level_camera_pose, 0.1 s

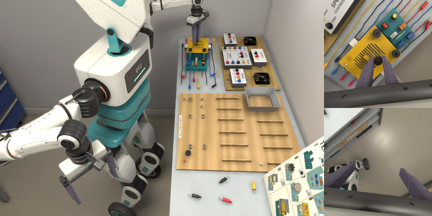R -262 764 445, 0 100 0, -74 0 -68, 128. L 162 861 1504, 0 100 -1, -70 -1 -72, 24. Base. Camera 993, -4 69 72, 100 6 0
R435691361500600500426500432128 L540715626500600499430499428024 B500500500

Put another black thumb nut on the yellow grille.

L539715640500600500456500410016
